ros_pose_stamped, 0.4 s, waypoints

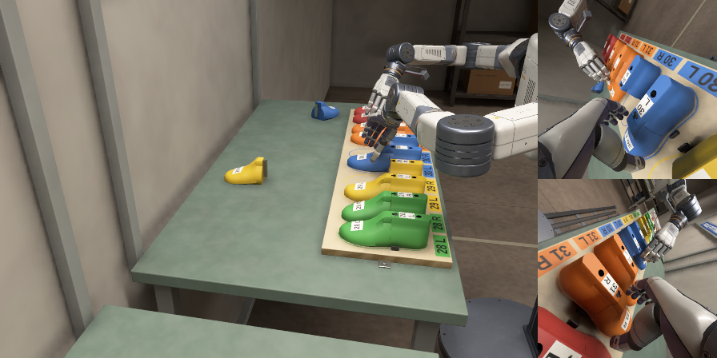R 491 -261 54, 39 2 -92, -3 100 1, 78, tips 15 1 124, 21 94 126, 4 95 126, -12 89 122, -27 87 110. L 492 19 51, 39 0 -92, 2 100 1, 80, tips 15 -1 125, 21 -96 126, 4 -96 126, -12 -90 122, -28 -90 109. Base. Camera 502 1271 585, 21 -87 -45, -98 -22 -2
right_pose: {position: {x: 0.4915, y: -0.2605, z: 0.0536}, orientation: {x: -0.012, y: 0.980, z: 0.006, w: 0.197}}
right_gripper: {position: 0.0785}
right_thumb: {thumb_x: 0.0151, thumb_y: 0.0010, thumb_z: 0.1245}
right_index: {index_x: 0.0215, index_y: 0.0943, index_z: 0.1257}
right_middle: {middle_x: 0.0040, middle_y: 0.0948, middle_z: 0.1256}
right_ring: {ring_x: -0.0121, ring_y: 0.0890, ring_z: 0.1218}
right_little: {little_x: -0.0267, little_y: 0.0865, little_z: 0.1098}
left_pose: {position: {x: 0.4921, y: 0.0194, z: 0.0508}, orientation: {x: 0.011, y: 0.980, z: 0.001, w: 0.199}}
left_gripper: {position: 0.0799}
left_thumb: {thumb_x: 0.0153, thumb_y: -0.0009, thumb_z: 0.1246}
left_index: {index_x: 0.0211, index_y: -0.0958, index_z: 0.1257}
left_middle: {middle_x: 0.0041, middle_y: -0.0958, middle_z: 0.1260}
left_ring: {ring_x: -0.0123, ring_y: -0.0896, ring_z: 0.1220}
left_little: {little_x: -0.0276, little_y: -0.0896, little_z: 0.1087}
base: {forward: 0.0000, left: 0.0000, turn_left: 0.000}

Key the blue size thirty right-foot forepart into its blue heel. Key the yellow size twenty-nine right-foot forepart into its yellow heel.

right_pose: {position: {x: 0.5229, y: -0.2901, z: 0.1047}, orientation: {x: 0.147, y: 0.970, z: -0.027, w: 0.192}}
right_gripper: {position: 0.0767}
right_thumb: {thumb_x: 0.0151, thumb_y: 0.0000, thumb_z: 0.1245}
right_index: {index_x: 0.0215, index_y: 0.0923, index_z: 0.1257}
right_middle: {middle_x: 0.0040, middle_y: 0.0918, middle_z: 0.1256}
right_ring: {ring_x: -0.0121, ring_y: 0.0922, ring_z: 0.1217}
right_little: {little_x: -0.0280, little_y: 0.0927, little_z: 0.1081}
left_pose: {position: {x: 0.5460, y: 0.0356, z: 0.1070}, orientation: {x: 0.007, y: 0.976, z: 0.002, w: 0.220}}
left_gripper: {position: 0.0828}
left_thumb: {thumb_x: 0.0154, thumb_y: 0.0031, thumb_z: 0.1246}
left_index: {index_x: 0.0211, index_y: -0.0948, index_z: 0.1257}
left_middle: {middle_x: 0.0041, middle_y: -0.0956, middle_z: 0.1249}
left_ring: {ring_x: -0.0122, ring_y: -0.0957, ring_z: 0.1218}
left_little: {little_x: -0.0275, little_y: -0.0961, little_z: 0.1063}
